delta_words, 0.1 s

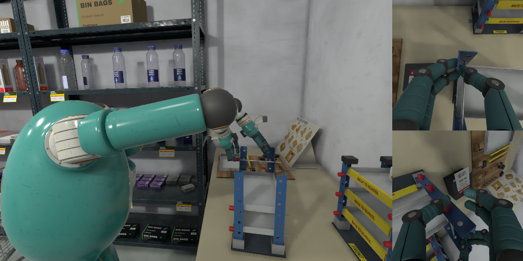R 155 307 899, 38 78 50, 22 -60 77, 22, tips 0 -20 146, 12 18 146, -12 19 146. L 287 286 869, 58 80 -13, -21 0 -98, 0, tips 0 7 144, 12 -5 146, -12 -3 145. Base. Camera 539, -1 21 98, 100 3 0

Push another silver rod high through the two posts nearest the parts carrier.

R right 6 near 2 tipright 1 close 1t500501501i500500500m500500500 L left 3 down 6 away 2 tipleft 1t500477486i500523486m500511495 B500500500
